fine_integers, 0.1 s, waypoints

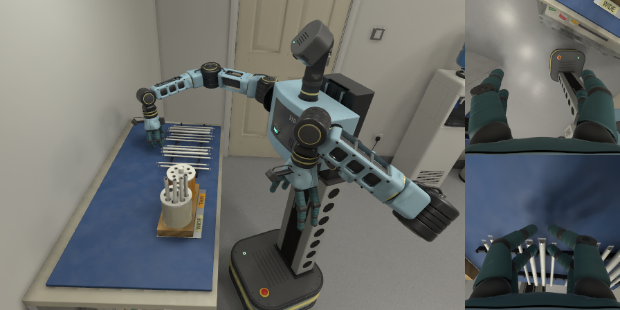R 515 -386 56, -11 14 -98, -39 -91 -9, 15, tips 19 -15 131, 19 16 131, -19 15 131, -19 -15 131. L 302 330 290, 0 0 -100, 0 -100 0, 112, tips 19 66 131, 19 -66 131, -19 -66 131, -19 66 131. Base. Camera 668 727 795, -35 -73 -58, -92 39 7
51497,-38573,5562,-29541,5995,2096,1458,1850,-1506,13106,1857,1571,13070,-1857,1534,13143,-1857,-1540,13143,30158,32983,29006,-31400,-5,21,11170,1855,6610,13105,1857,-6607,13105,-1857,-6607,13105,-1857,6612,13102,0,0,0

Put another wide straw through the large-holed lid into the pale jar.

51366,-38368,4295,-29547,5993,2089,1455,1850,-1424,13109,1857,1578,13065,-1857,1502,13141,-1857,-1532,13147,30165,33029,28991,-31401,-6,6,11170,1855,6610,13104,1857,-6607,13105,-1857,-6607,13105,-1857,6614,13101,27,50,2
